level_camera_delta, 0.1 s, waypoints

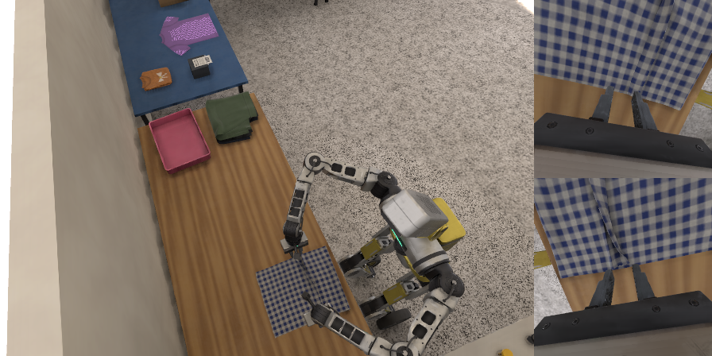R 47 1547 549, 10 98 -14, -93 4 -36, 31. L 117 1546 285, -1 98 18, 93 -6 37, 31. Base. Camera 2393, -5 85 52, 100 5 0

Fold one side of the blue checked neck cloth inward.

R499500500500500500500 L501500500500500500540 B500500501
